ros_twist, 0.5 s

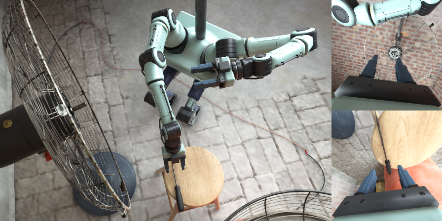R 504 223 566, 35 31 -88, -66 76 0, 60. L 283 162 969, 62 -78 -14, 78 62 0, 50. Camera 762 321 1775, -36 -21 -91, -51 86 1

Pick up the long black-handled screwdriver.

right_twist: {linear: {x: 0.009, y: 0.009, z: -0.076}, angular: {x: 0.00, y: 0.00, z: 0.00}}
right_gripper: {position: 0.060}
left_twist: {linear: {x: -0.017, y: 0.000, z: 0.013}, angular: {x: -0.08, y: -0.22, z: -0.01}}
left_gripper: {position: 0.050}
